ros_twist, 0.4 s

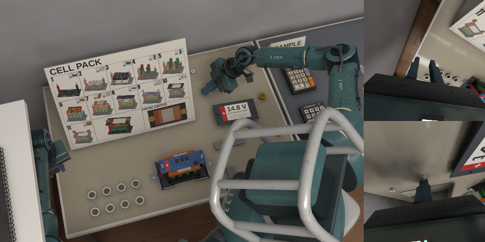R 511 -280 817, 27 55 -79, -90 45 1, 0. L 568 273 917, -1 0 -100, -20 -98 0, 26. Base. Camera 11 309 2144, 32 -31 -90, -67 -74 2

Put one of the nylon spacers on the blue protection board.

right_twist: {linear: {x: -0.015, y: -0.029, z: 0.018}, angular: {x: -0.06, y: 0.00, z: 0.04}}
right_gripper: {position: 0.000}
left_twist: {linear: {x: 0.000, y: 0.000, z: 0.000}, angular: {x: 0.00, y: 0.00, z: 0.00}}
left_gripper: {position: 0.026}
cmd_vel: {linear: {x: 0.000, y: 0.000}, angular: {z: 0.000}}
